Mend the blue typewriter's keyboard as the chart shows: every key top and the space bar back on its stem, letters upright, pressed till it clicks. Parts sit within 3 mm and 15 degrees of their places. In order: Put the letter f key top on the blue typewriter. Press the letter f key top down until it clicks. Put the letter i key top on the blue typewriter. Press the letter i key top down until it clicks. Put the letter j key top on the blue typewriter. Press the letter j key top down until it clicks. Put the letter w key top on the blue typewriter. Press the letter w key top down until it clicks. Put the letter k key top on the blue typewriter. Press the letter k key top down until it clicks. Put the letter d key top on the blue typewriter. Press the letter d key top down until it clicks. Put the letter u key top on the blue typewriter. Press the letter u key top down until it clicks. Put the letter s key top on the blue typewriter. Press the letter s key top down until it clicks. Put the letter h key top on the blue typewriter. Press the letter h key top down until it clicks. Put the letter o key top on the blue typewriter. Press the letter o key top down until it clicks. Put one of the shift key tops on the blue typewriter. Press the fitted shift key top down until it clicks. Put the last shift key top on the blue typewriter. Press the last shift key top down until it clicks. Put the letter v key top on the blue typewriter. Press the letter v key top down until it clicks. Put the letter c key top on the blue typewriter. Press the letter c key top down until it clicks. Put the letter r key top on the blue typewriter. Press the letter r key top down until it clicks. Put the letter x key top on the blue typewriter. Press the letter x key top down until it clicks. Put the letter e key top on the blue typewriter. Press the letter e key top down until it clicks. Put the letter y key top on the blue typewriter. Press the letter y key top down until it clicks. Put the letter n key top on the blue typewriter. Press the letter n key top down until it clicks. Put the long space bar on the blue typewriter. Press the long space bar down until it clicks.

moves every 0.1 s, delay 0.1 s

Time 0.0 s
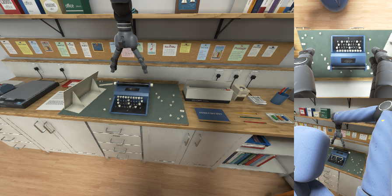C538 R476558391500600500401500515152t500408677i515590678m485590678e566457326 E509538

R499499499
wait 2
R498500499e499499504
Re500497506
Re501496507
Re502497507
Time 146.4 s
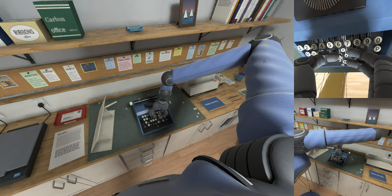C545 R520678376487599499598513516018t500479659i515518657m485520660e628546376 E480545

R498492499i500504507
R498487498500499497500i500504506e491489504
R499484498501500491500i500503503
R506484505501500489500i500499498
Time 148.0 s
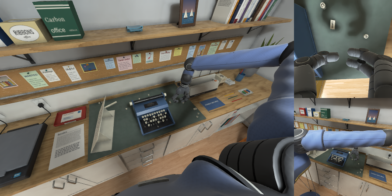C545 R575676416500600499597500523019t500479659i515520660m485520660e651543356 E480545

R538515527501499500500e506518495
R528512519
R517511512
R508507505
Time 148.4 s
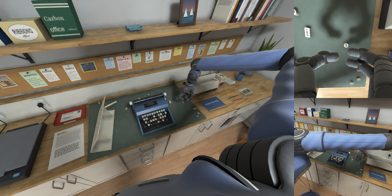C545 R590683427499600499597501524019t500479659i515520660m485520660e653548354 E480545

R502502501501499499500
hold
hold
R499508500501499500500
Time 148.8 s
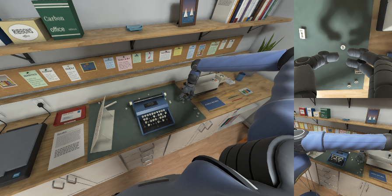C545 R591684428500600500597500525019t500479659i515520660m485520660e653548354 E480545

R499517501500498500500
R499521500500498500500
R499518500
R500513499
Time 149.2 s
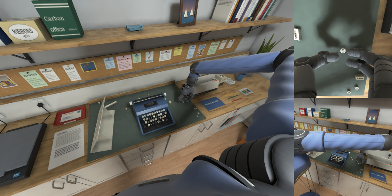C545 R591691428500600500596500527019t500479659i515520660m485520660e652550356 E480545

R500506499
R499502498
hold
hold
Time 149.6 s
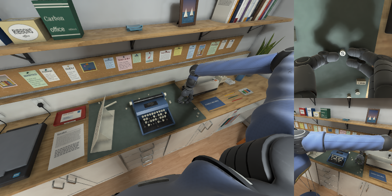C545 R591694428500600500596500527019t500479659i515520660m485520660e651552357 E480545

hold
Rt500505500i500495500m500495500
hold
Ri500495500
Rt500499499i500499500m500500501
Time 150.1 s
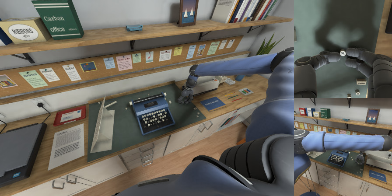C545 R591694428500600500596500527010t500483659i515516660m485516660e651552357 E480545

Rt500501498i500499499m500499499
Rt500502500i500498500m500498500
Rt500501500i500499500m500499500
Rt500502499i500498499m500498499
Rt500502499i500497499m500497499
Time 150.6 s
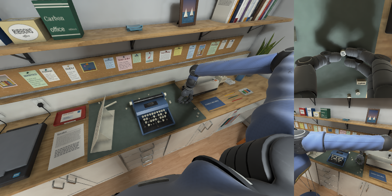C545 R591694428500600500596500527008t500484658i515515660m485514660e651552357 E480545

hold
R499496499
R499493499
R499488499t500502499
